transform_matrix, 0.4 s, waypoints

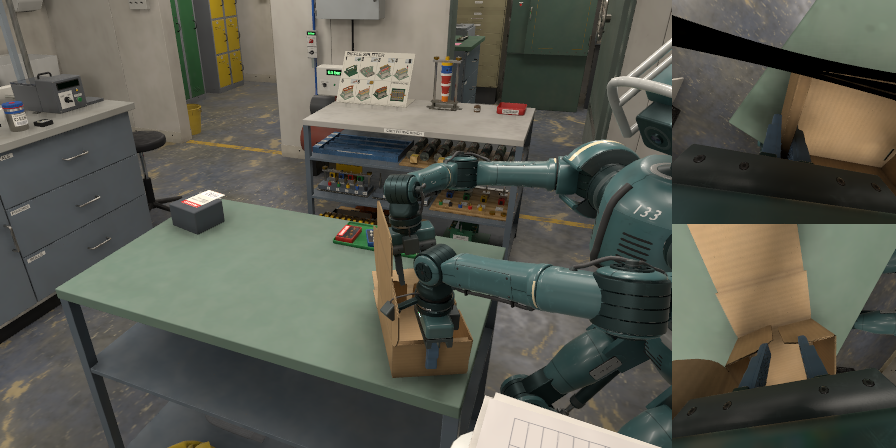R 503 -97 85, -13 10 -99, -99 1 13, 39. L 514 116 38, -1 0 -100, -2 -100 0, 9. Base. Camera 729 842 706, -5 -89 -45, -100 8 -3
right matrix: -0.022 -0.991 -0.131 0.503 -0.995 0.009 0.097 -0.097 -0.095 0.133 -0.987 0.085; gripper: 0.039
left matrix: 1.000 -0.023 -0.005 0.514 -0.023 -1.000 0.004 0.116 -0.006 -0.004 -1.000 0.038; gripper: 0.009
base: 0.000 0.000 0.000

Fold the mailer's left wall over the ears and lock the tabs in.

right matrix: -0.024 -0.990 -0.141 0.506 -0.996 0.011 0.093 -0.098 -0.091 0.142 -0.986 0.069; gripper: 0.041
left matrix: 1.000 -0.030 -0.008 0.515 -0.029 -1.000 0.011 0.118 -0.008 -0.011 -1.000 0.013; gripper: 0.000
